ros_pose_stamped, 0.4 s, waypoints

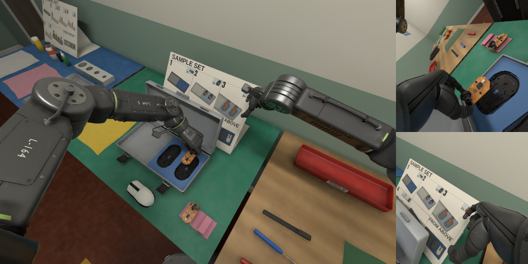R 568 -158 249, 13 36 -93, 94 -35 0, 42, tips 13 2 100, 13 77 100, 5 37 62, -8 34 55, -18 33 50. L 502 16 83, 10 -8 -99, 58 81 -1, 20, tips 13 -16 105, 13 -59 105, 6 -38 53, -9 -36 47, -18 -35 42. Base. Head 0 52. Camera 130 0 682, 61 0 -79, 0 -100 0
right_pose: {position: {x: 0.5678, y: -0.1580, z: 0.2490}, orientation: {x: -0.806, y: -0.560, z: -0.158, w: 0.111}}
right_gripper: {position: 0.0422}
right_thumb: {thumb_x: 0.0128, thumb_y: 0.0019, thumb_z: 0.0999}
right_index: {index_x: 0.0130, index_y: 0.0767, index_z: 0.1004}
right_middle: {middle_x: 0.0055, middle_y: 0.0368, middle_z: 0.0621}
right_ring: {ring_x: -0.0081, ring_y: 0.0337, ring_z: 0.0554}
right_little: {little_x: -0.0176, little_y: 0.0327, little_z: 0.0500}
left_pose: {position: {x: 0.5024, y: 0.0164, z: 0.0835}, orientation: {x: 0.304, y: 0.950, z: -0.023, w: 0.062}}
left_gripper: {position: 0.0198}
left_thumb: {thumb_x: 0.0128, thumb_y: -0.0160, thumb_z: 0.1046}
left_index: {index_x: 0.0128, index_y: -0.0590, index_z: 0.1054}
left_middle: {middle_x: 0.0056, middle_y: -0.0378, middle_z: 0.0530}
left_ring: {ring_x: -0.0088, ring_y: -0.0357, ring_z: 0.0471}
left_little: {little_x: -0.0184, little_y: -0.0351, little_z: 0.0423}
base: {forward: 0.0000, left: 0.0000, turn_left: 0.000}
head: {pan: 0.000, tilt: 0.909}

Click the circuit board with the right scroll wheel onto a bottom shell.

right_pose: {position: {x: 0.5678, y: -0.1583, z: 0.2491}, orientation: {x: -0.806, y: -0.560, z: -0.158, w: 0.111}}
right_thumb: {thumb_x: 0.0127, thumb_y: 0.0019, thumb_z: 0.0999}
right_index: {index_x: 0.0131, index_y: 0.0758, index_z: 0.1008}
right_middle: {middle_x: 0.0055, middle_y: 0.0371, middle_z: 0.0613}
right_ring: {ring_x: -0.0081, ring_y: 0.0337, ring_z: 0.0556}
right_little: {little_x: -0.0182, little_y: 0.0327, little_z: 0.0494}
left_pose: {position: {x: 0.5008, y: 0.0181, z: 0.0763}, orientation: {x: 0.304, y: 0.950, z: -0.022, w: 0.064}}
left_gripper: {position: 0.0048}
left_thumb: {thumb_x: 0.0130, thumb_y: -0.0260, thumb_z: 0.1027}
left_index: {index_x: 0.0139, index_y: -0.0495, index_z: 0.1034}
left_middle: {middle_x: 0.0056, middle_y: -0.0378, middle_z: 0.0529}
left_ring: {ring_x: -0.0090, ring_y: -0.0358, ring_z: 0.0470}
left_little: {little_x: -0.0181, little_y: -0.0351, little_z: 0.0422}
base: {forward: 0.0001, left: 0.0001, turn_left: 0.000}
head: {pan: -0.002, tilt: 0.909}
